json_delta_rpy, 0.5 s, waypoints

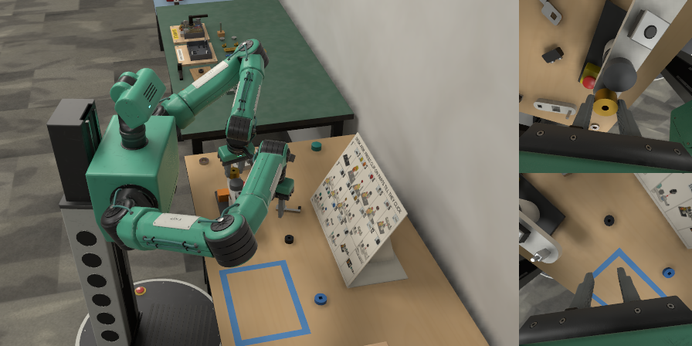R 468 -99 183, 0 0 -100, 94 -35 0, 38. L 330 141 149, -13 24 -96, -87 -49 0, 36. Base. Camera 497 -1443 1325, -4 80 -60, 100 5 -1

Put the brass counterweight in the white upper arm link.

{"right": {"position": {"x": 0.0, "y": -0.2, "z": 0.0}}, "left": {"position": {"x": -0.1, "y": 0.1, "z": -11.6}, "grip": 0.00}}
